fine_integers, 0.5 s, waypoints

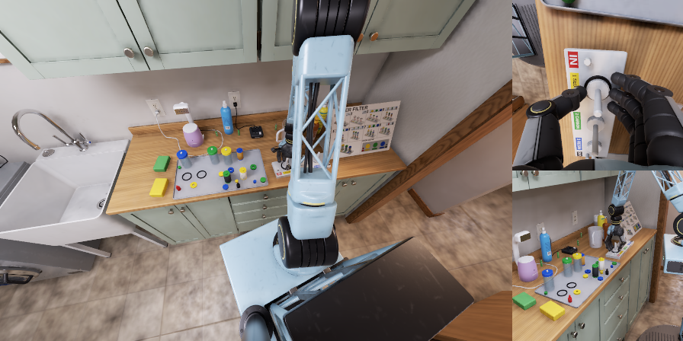R 489 -237 956, 0 0 -100, 98 -19 0, 39, tips 0 -31 175, 30 31 178, 0 31 178, -30 31 178. Camera 6 173 1732, 53 -24 -81, -41 -91 0
48936,-23687,95630,24222,19975,-19,3903,0,-3145,17538,3034,3078,17796,0,3088,17793,-3035,3084,17796

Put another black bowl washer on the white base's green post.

49011,-23556,97132,24223,19968,-19,4399,0,-3554,17576,3034,3222,17807,0,3176,17793,-3034,3228,17807
